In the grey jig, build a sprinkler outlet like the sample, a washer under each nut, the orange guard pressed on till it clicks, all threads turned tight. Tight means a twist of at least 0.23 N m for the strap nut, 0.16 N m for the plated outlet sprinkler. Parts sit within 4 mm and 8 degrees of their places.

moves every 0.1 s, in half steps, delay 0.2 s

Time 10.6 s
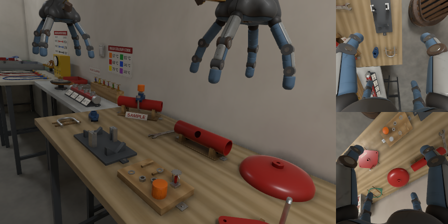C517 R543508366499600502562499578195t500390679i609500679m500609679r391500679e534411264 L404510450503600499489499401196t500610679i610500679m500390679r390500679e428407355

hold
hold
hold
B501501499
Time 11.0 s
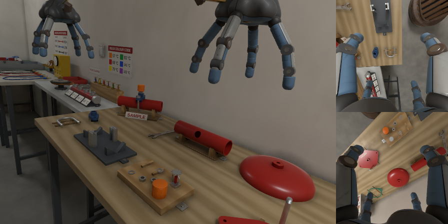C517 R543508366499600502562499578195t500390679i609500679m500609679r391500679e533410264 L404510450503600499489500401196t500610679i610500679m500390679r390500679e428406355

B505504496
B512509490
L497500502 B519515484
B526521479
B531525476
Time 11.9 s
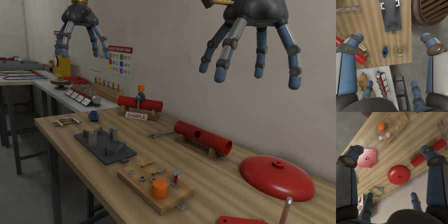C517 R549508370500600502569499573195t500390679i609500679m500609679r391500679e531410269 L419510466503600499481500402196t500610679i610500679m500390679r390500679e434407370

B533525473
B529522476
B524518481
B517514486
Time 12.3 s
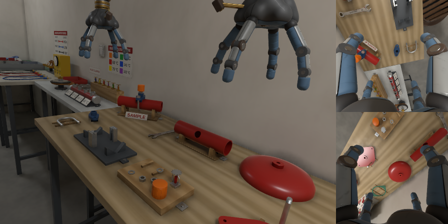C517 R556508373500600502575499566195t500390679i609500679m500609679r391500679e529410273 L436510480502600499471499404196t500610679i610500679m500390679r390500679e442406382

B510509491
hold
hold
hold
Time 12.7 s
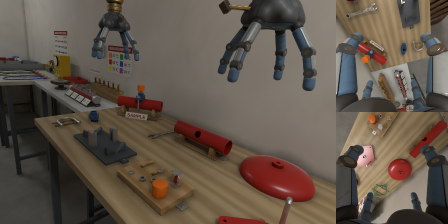C517 R560508374500600502578499562195t500390679i609500679m500609679r391500679e528410276 L444510488502600498467499406196t500610679i610500679m500390679r390500679e446406388

hold
hold
hold
hold
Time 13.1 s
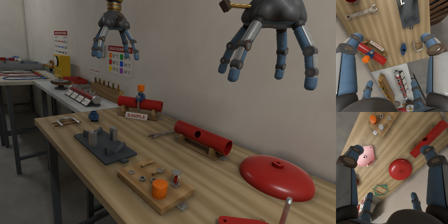C517 R560508373500600502578499562195t500390679i609500679m500609679r391500679e528410276 L444509486503600499467500406196t500610679i610500679m500390679r390500679e446406388

hold
hold
hold
L496498498t500500499i497500500m500503500r503500500
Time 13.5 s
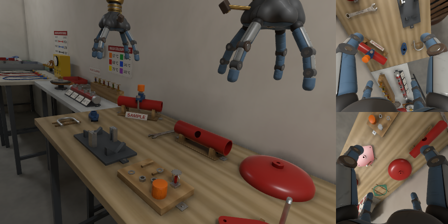C517 R560508374500600502578499562195t500390679i609500679m500609679r391500679e528410276 L444510488502600499467499406196t500610679i610500679m500390679r390500679e446406389

Lt500480506i481500505m500519505r519500505
Lt500479506i481500505m500519505r519500505
R495498504 Lt500481504i481500504m500519504r519500504
Lt500490501i481500503m500516502r516500502
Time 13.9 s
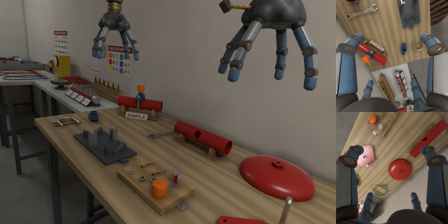C517 R560508373500600502578499562195t500390679i609500679m500609679r391500679e528410276 L444510487502600499467500406189t500605680i604500680m500396680r396500680e446406389

Lt500492500i481500502m500513501r513500501
Lt500492500i481500501m500511500r511500500
Lt500491499i481500500m500508499r508500499
Lt500491499i481500499m500507499r507500499
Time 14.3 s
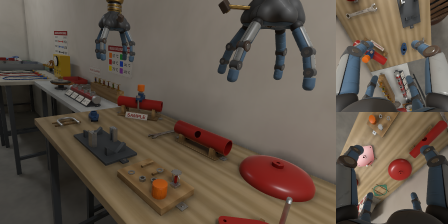C517 R560508374500600502578499562195t500390679i609500679m500609679r391500679e528410276 L444510487502600499467500406146t500584685i579500685m500419684r419500684e446406389

Lt500490498i481500498m500507499r507500499
Lt500489497i481500497m500506499r506500499
Lt500489496i482500496m500506498r506500498
Lt500492497i482500495m500505498r505500498
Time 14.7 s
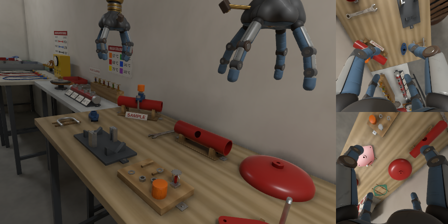C517 R560508374500600502578499562195t500390679i609500679m500609679r391500679e528410276 L444510487502600499467500406124t500572683i555500684m500428683r428500683e446406389

Li482500494m500505498r505500498
L494498499i483500493m500505497r505500497
L493496500i483500493m500504498r504500498
Li484500492
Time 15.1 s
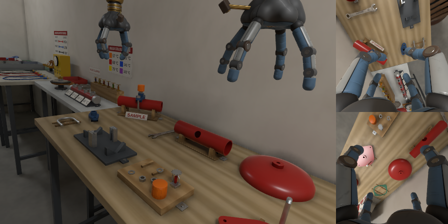C517 R560508374500600502578499562195t500390679i609500679m500609679r391500679e528410276 L444510487502600499467500406105t500560679i533500679m500436681r436500681e446406389

Li484500491m500501500r501500500
Li485500490
Li486500489
R493506508t500505500i495500500m500495500r505500500 L490510493i486500489
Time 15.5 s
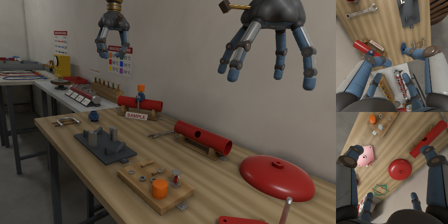C517 R560508374500600502578499562195t500390679i609500679m500609679r391500679e528410276 L444509487502600499467500406101t500560679i512500669m500440679r440500679e446406389

R484524525t500510500i490500500m500490500r510500500 L480532480i487500488
R473542543504490495500t500511500i489500500m500489500r511500500 L467556467505504506500i488500488
R462558559509476486500t500509500i489500500m500489500r511500500e494536535 L459574456514512515500i489500487e488562431
R458568567516464478500t500506500i489500500m500489500r511500500e491538532 L456584445521520524500i490500487e477578404
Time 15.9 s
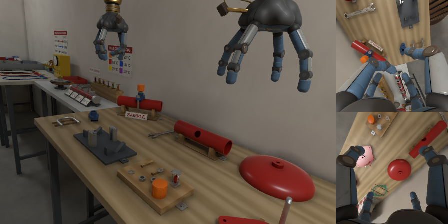C517 R559511376500600502578499562188t500396679i604500679m500604679r396500679e528412279 L442513485502600499467500406100t500560679i495500656m500440679r440500679e446408388

R455572569518456471500t500505500i489500500m500489500r511500500e487544530 L454590439526522531500i490500486e464594389
R455574569517452467500t500506500i489500500m500489500r511500500e487548532 L451594439527524532500i491500486e448602389
R452576572516452465500t500507500i489500500m500489500r511500500e483550541 L450596440524524535500i492500486e435604398
R452576576514454462500t500508500i489500500m500489500r511500500 L451596442522524536500i494500487e425600411
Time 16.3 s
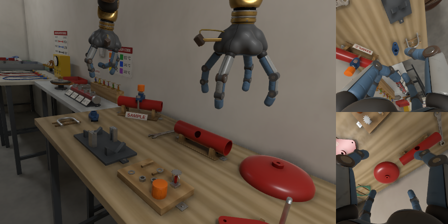C517 R552526391513598513559482579163t500406679i589500679m500589679r411500679e526420285 L433531475486598514454506411100t500560679i482500639m500440679r440500679e441425367

R452576579510454460500t500508500i489500500m500489500r511500500 L452596444522522539500i497500490e416598426
R454576575508458461500t500509500i489500500m500489500r511500500 L453594445518520537500i499500492e414592443
R456570568506464465500t500509500i489500500m500489500r511500500 L456586448515516529500i500500494e419580463
R462560556504474472500t500509500i495500500m500495500r505500500 L462572456510510520500i501500494e437560480
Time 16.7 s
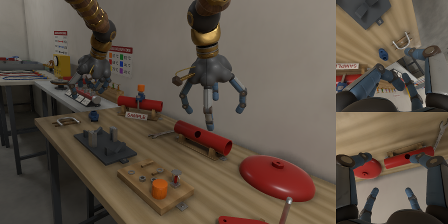C517 R543543408531590529519464591140t500416679i576500679m500576679r424500679e522431295 L421552462464587535437505422100t500560679i473500623m500440679r440500679e424447346

R471542542504488485500t500509500i496500500m500495500r504500500 L473550471503504510500i501500495
R482526529t500510500 L483530481500502503500i500500496
R492514516t500505499i488500498m500488498r512500498 L489516488i500500498
R493508508t500501500i499500500m500499500r501500500 L492508493
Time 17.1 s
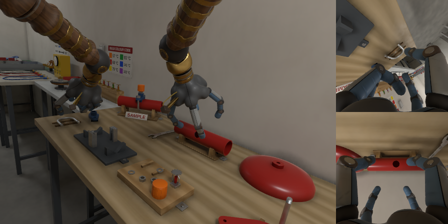C517 R535556421541582539494460591119t500428679i567500679m500567679r433500679e515442306 L413568453454576545430500428100t500560679i474500615m500440679r440500679e410461339

R495504504t500502500m500502500
L496500498
L497500500
L497500500
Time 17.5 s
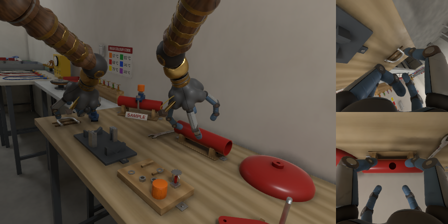C517 R534559424542582540494459591110t500433679i563500679m500562679r437500679e513445308 L412571452454576545430500429100t500560679i474500613m500440679r440500679e408462339

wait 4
R496496501
R493496500
hold
hold
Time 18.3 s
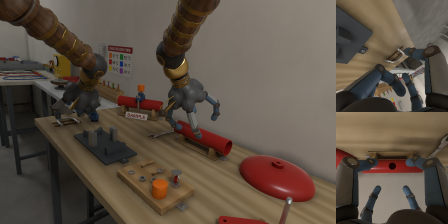C517 R534559424542582540494459591110t500435679i565500679m500564679r435500679e513445308 L412571452454577545430500429100t500560679i474500613m500440679r440500679e408462339

hold
L489514508
L479530519500502500500
L473538523500504500500
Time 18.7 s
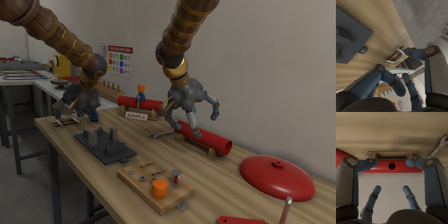C517 R534558424542582540494459591110t500435679i565500679m500564679r435500679e513445308 L412571452454577545430500429100t500560679i474500613m500440679r440500679e408462339

L471538525
L474534522
L482528516e498512527
L486520511
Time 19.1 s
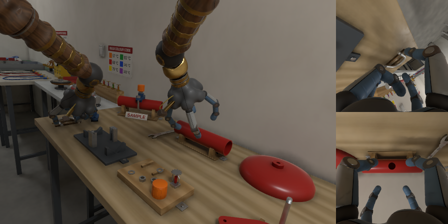C517 R534558424542582540494459591110t500435679i565500679m500564679r435500679e513445308 L406580457455576546429500430100t500560679i474500613m500440679r440500679e405467344

L488512507
L492506503
L494504502
hold
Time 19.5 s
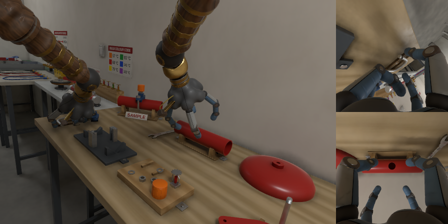C517 R534559424542582540494459591110t500435679i565500679m500564679r435500679e513445308 L404584459455576546429500430100t500560679i474500613m500440679r440500679e404469348

hold
L498498501
hold
hold
hold
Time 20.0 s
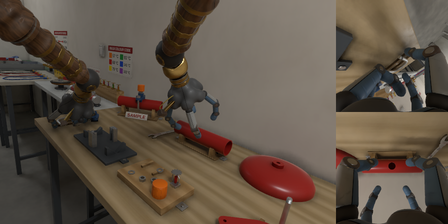C517 R534558424542582540494459591110t500435679i565500679m500564679r435500679e513445308 L404584460455577546429500430100t500560679i474500613m500440679r440500679e404470348

Lt500488500m500505502
hold
Lm500506502
Lm500508500
Lt500498500m500509500
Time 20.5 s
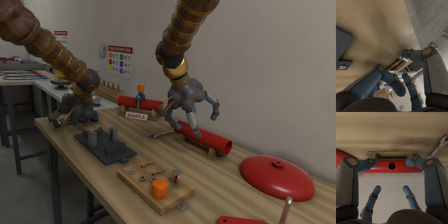C517 R534558424542582540494459591110t500435679i565500679m500564679r435500679e513445308 L404584460455577546429500430088t500551679i474500613m500443681r440500679e404470348

Lm500510499
Lm500510499
Lt500498499m501511498
Lt500497498
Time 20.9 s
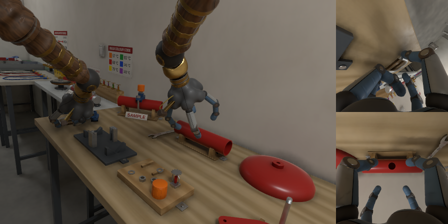C517 R534558424542582540494459591110t500435679i565500679m500564679r435500679e513445308 L404584460455577546429500430078t500548679i474500613m500451681r440500679e404470348

Lt500494497
Lt500492497m500508498
Lt500490497
L497498500499500498500t500488497
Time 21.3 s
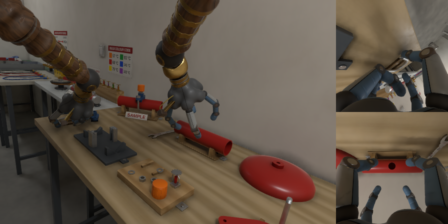C517 R534558424542582540494459591110t500435679i565500679m500564679r435500679e513445308 L404584460455577546429500430076t500550679i474500613m500454681r440500679e404470348

L496492501492500493500
L494486502485500486500
L494482505480500480500
L490478507476500478500
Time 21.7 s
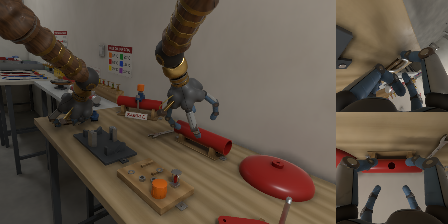C517 R534558424542582540494459591110t500435679i565500679m500564679r435500679e513445308 L404584460457579544429500430076t500546678i474500613m500451682r440500679e405468348

L489474508475500477500
L487474510475500474500
L486476511476500475500e532480551
L486478511475500477500e526486561
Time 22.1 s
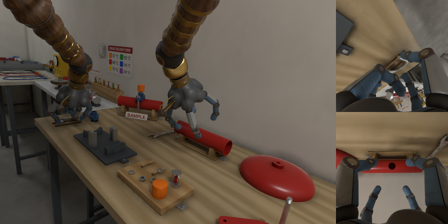C517 R534559424542582540494459591110t500435679i565500679m500564679r435500679e513445308 L403580460471591529429500430076t500546678i474500613m500450682r440500679e416460352

L484480512475500477500e518494567
L484480515475500474500
L484480515475500474500
L484482515475502477500
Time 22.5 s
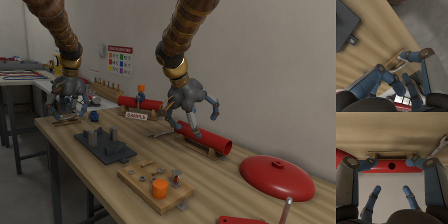C517 R534558424542582540494459591110t500435679i565500679m500564679r435500679e513445308 L401575462488599511429500430076t500546678i474500613m500450682r440500679e421457363

L482484516475502477500
L479486519473500475500
L478488517475498474500e486504604
L478486517476500475500e480504603
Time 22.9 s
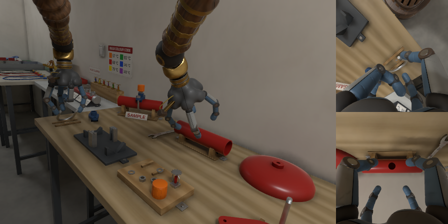C517 R534559424542582540494459591110t500435679i565500679m500564679r435500679e513445308 L399571465507599492428500430076t500546678i474500613m500450682r440500679e421458380

L479484519475500477500
L477482520473500475500
L477478520475500474500
L477474520476500475500
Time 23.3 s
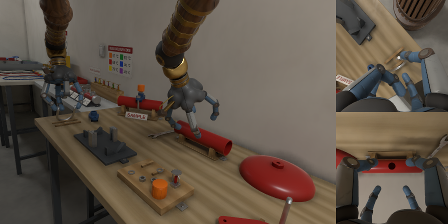C517 R534559424542582540494459591110t500435679i565500679m500564679r435500679e513445308 L395568469525593473429500430076t500546678i474500613m500450682r440500679e417459402

L478470517476500475500e453496594
L478466517476500475500e455484599
R499498498 L481466517479500479500e459474594
L484470515481500482500e462472582
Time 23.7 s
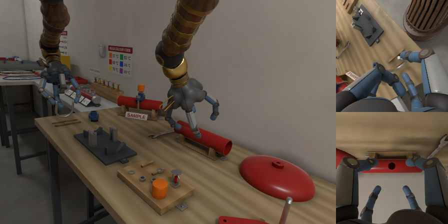C517 R534558424542582540494459591110t500435679i565500679m500564679r435500679e513445308 L391562472542580457428500430076t500545678i474500613m500450682r440500679e408459422

L490478510488500487500e472478559
L492486503492500493500e485484536
L497490500e494484525
L499494498499500498500e496486518
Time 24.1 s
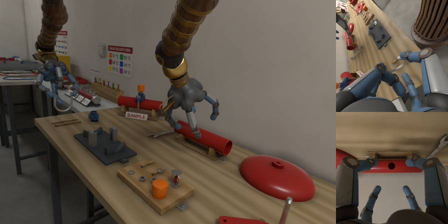C517 R534558424542582540494459591110t500435679i565500679m500564679r435500679e513445308 L388556476552566446429500430076t500545678i474500613m499450682r440500679e400454439

Le496492511
hold
hold
hold
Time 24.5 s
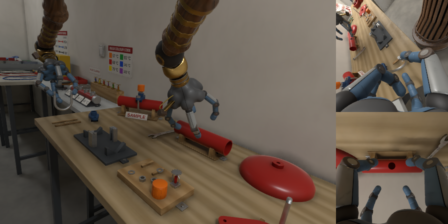C517 R534558424542582540494459591110t500435679i565500679m500564679r435500679e513445308 L388555476554564445429500430076t500545678i474500613m499450682r440500679e399452443

hold
hold
L500496497
hold
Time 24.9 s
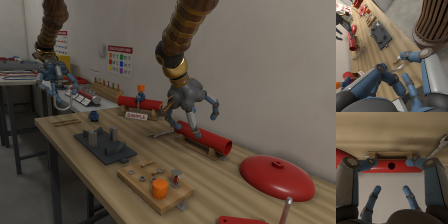C517 R534558424542582539494459591110t500435679i565500679m500564679r435500679e513445308 L388555476553564445428500430076t500545678i474500613m499450682r440500679e399452443

hold
hold
L522496476e523478500
L546494455e548466486
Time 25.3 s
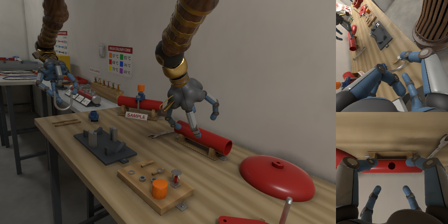C517 R534558424542582540494459591110t500435679i565500679m500564679r435500679e513445308 L388555476553564445428500430076t500545678i474500613m499450682r440500679e399452442

L566490442e559472462
L573490434e561478448
L575490433e559478442
L572490433502500499500e556476442
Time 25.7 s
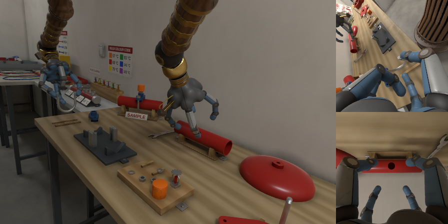C517 R534558425542582539494459591110t500435679i565500679m500564679r435500679e513445308 L397554468554564446429500430076t500545678i474500613m499450682r440500679e408447438

L572488433e552474443
L570490434e548474444
L572490436499502498500e543474445
L572490436500502497500e539482435
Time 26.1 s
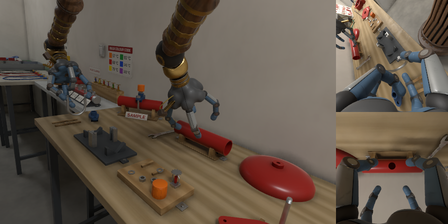C517 R534558424542582540494459591110t500435679i565500679m500564679r435500679e513445308 L414552453554565446429501430076t500545678i474500613m499450682r440500679e422441424

L572490436
L570490434
L570492434
L568492438e527468449
